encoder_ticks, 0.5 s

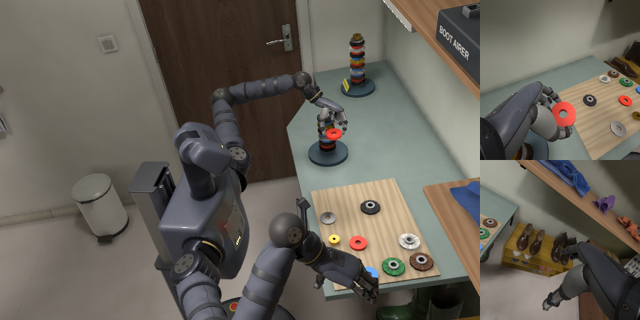R joints 112 60 -62 109 -92 107 -133, 460 -280 387, 0 0 -100, 100 0 0, 96, tips 15 -12 123, 21 106 124, 4 106 125, -13 107 122, -28 104 102. L joints 65 114 -56 106 126 -59 10, 387 482 243, 5 -48 -87, -99 -15 3, 35, tips 15 -11 125, 15 -78 125, 6 -45 63, -10 -42 56, -22 -42 51. Torso joints 604. Camera 511 -873 1256, -28 73 -62, 96 21 -18
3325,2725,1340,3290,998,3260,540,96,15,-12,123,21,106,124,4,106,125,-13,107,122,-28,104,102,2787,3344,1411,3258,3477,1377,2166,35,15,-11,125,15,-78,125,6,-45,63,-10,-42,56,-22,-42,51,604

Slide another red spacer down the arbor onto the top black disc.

3324,2725,1340,3290,998,3260,540,96,15,-12,123,21,106,124,4,106,125,-13,107,122,-28,104,102,2764,3380,1514,3088,3460,1265,2211,20,16,-24,123,16,-64,123,6,-45,63,-11,-42,56,-22,-42,51,604
